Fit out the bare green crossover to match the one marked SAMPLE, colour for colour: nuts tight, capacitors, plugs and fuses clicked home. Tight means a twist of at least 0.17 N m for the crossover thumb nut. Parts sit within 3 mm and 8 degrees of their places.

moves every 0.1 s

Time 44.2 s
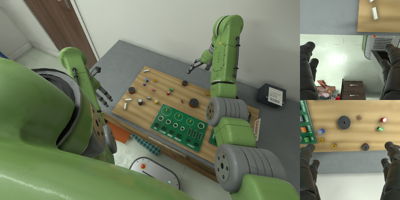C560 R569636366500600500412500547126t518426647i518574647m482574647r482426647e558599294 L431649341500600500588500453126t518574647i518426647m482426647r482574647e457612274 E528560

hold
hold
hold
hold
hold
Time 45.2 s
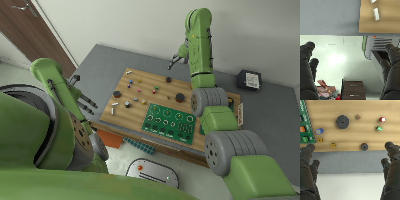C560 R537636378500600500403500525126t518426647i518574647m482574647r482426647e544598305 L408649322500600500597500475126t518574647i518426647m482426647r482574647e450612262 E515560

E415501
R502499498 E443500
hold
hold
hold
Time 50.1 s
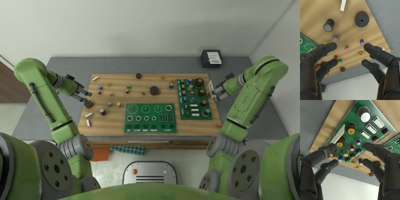C560 R585646343477594526424500436051t518467646i518533647m482533647r482467646e564622269 L415646343522594526423501564050t518533646i518467646m482467646r482533646e436619267 E500560

R500505499
hold
hold
hold
hold
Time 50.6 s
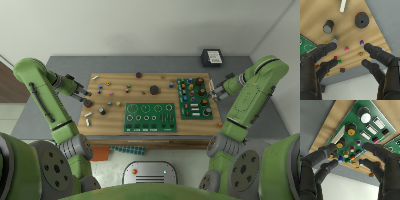C560 R585645344477594526424500436051t518467646i518533647m482533647r482467646e564623269 L414645343522594526423500564050t518533646i518467646m482467646r482533646e436620267 E500560

R505500511500498500500t500503500i500496500m500496500r500503500 L510500508501499500500t500499500i500501500m500501500r500499500
R512500522500495500500t500509500i500495500m500495500r500508500 L521500518i500500501m500500501r500500501
R521501524500483499500t500510500i500495500m500495500r500505500e509496515 L531501528502498499500i500500501m500500501r500500501e507499511
R529504518500470499500t500505500i500495500m500495500r500505500 L539502536502497499500i500499500m500499500r500501500
R530507499500460500500t500503500i500494500m500494500r500504500 L543502539503497499500i500500499m500500499r500500499
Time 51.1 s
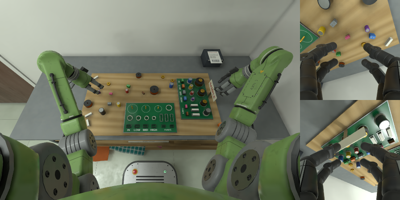C560 R595647353470594517449499414036t518476646i518527647m482527647r482474646e572617280 L430646357522593528421500561049t518532646i518467647m482467647r482533647e439620272 E500560

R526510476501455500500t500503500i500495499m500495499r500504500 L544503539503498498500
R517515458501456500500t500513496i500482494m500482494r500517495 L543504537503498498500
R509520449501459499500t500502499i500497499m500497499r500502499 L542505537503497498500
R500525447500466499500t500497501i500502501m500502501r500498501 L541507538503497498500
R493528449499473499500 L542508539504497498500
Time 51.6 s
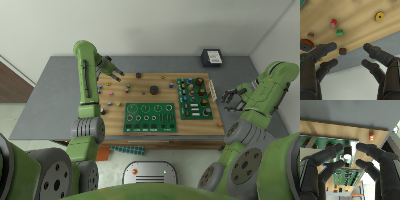C560 R600658328467594494520501402025t518479646i518520646m482520646r482479646e573605274 L453650379524591533418500558049t518532646i518467646m482467646r482533646e445619285 E500560

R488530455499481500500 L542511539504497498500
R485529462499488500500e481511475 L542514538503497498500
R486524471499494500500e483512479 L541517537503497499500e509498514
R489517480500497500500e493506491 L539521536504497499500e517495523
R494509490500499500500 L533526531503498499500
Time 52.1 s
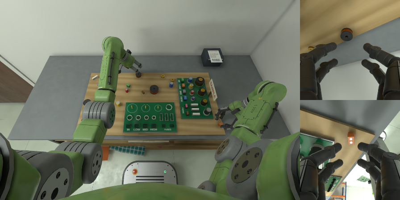C560 R594669312468594488536500407029t518477647i518522646m482522646r482477646e564608262 L476658400524589538416500554049t518532646i518467646m482467646r482533646e453614299 E500560

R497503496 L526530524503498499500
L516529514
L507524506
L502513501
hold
